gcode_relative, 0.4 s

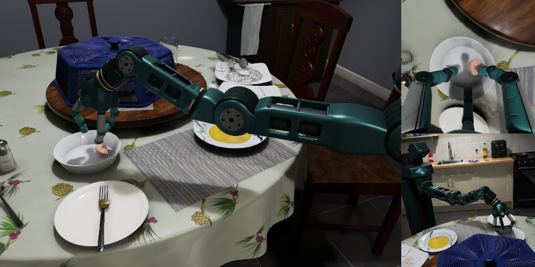R 793 79 80, 24 2 -97, -92 -31 -24, 46, tips 0 -32 152, 27 16 153, -27 15 153. Camera 225 662 549, 35 -78 -52, -91 -42 2

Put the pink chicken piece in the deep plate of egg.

G91 G1 X0.4 Y1.4 Z-12.9 A-2.6 B-0.7 C9.5 S61.8
M100 (thumb) 0.0 -7.1 0.0
M100 (index) 6.5 2.9 -0.1
M100 (middle) -6.5 3.4 -0.1
